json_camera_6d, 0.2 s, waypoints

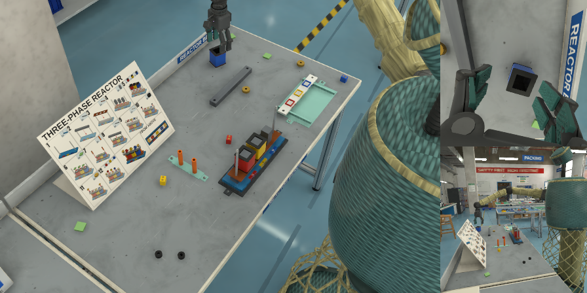R -4 -418 1822, 0 64 77, -56 -63 53, 80. Base. Camera 1253, 0 -64 -77
{"arm": {"position": [-0.004, -0.418, 1.822], "rotation": [-0.826, 0.433, -0.362, -0.564, -0.632, 0.532], "gripper": 0.080}, "base": [0.000, 0.000, 0.000]}

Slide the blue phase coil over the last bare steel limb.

{"arm": {"position": [-0.010, -0.423, 1.843], "rotation": [-0.833, 0.428, -0.352, -0.554, -0.642, 0.530], "gripper": 0.080}, "base": [0.000, 0.000, 0.000]}
